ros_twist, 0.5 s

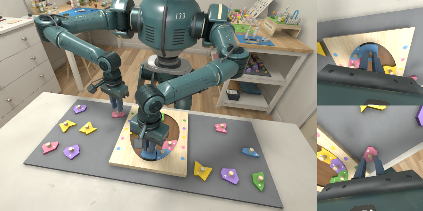R 387 -146 56, -1 0 -100, -40 -92 1, 24. L 562 36 59, 0 0 -100, -30 -95 0, 12. Base. Camera 885 113 529, -75 -12 -65, -19 98 4

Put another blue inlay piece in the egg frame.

right_twist: {linear: {x: -0.001, y: 0.000, z: -0.040}, angular: {x: 0.00, y: 0.00, z: 0.00}}
right_gripper: {position: 0.024}
left_twist: {linear: {x: 0.005, y: 0.004, z: -0.021}, angular: {x: 0.00, y: 0.00, z: 0.02}}
left_gripper: {position: 0.000}
cmd_vel: {linear: {x: 0.000, y: 0.000}, angular: {z: 0.000}}
